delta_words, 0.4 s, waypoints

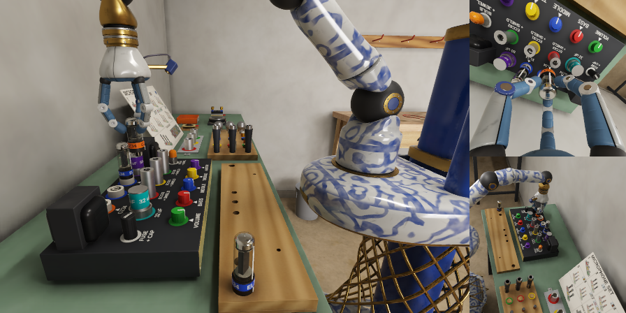R -210 100 491, 2 100 1, -4 1 -100, 25, tips 0 -20 147, 18 10 147, -18 10 147. Base. Camera 318, 0 32 95, 100 -1 0

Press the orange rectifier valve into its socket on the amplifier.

R left 51 down 59 near 68 cw 10 tipleft 1 close 15t500502499i497498499m503499499 B500500500
